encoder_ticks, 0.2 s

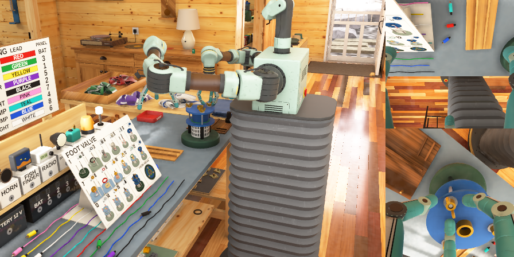R joints 76 54 -72 121 -137 124 108, 421 -262 982, 0 0 -100, -7 100 0, 42, tips 0 -29 147, 25 15 147, -25 15 147. L joints 96 30 -80 95 -130 128 -41, 512 136 1083, 0 0 -100, 48 -88 0, 142, tips 0 88 144, 76 -44 143, -76 -44 143. Torso joints 398. Base. Camera -235 1593 1601, 35 -86 -36, -93 -37 -1
2913,2666,1231,3422,486,3462,3273,42,0,-29,147,25,15,147,-25,15,147,3138,2385,1134,3125,573,3503,1586,142,0,88,144,76,-44,143,-76,-44,143,398,0,0,2048

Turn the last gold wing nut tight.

2964,2674,1161,3427,536,3398,2919,42,0,-29,147,25,15,147,-25,15,147,3137,2385,1134,3125,573,3503,1585,142,0,88,144,76,-44,143,-76,-44,143,398,0,0,2048
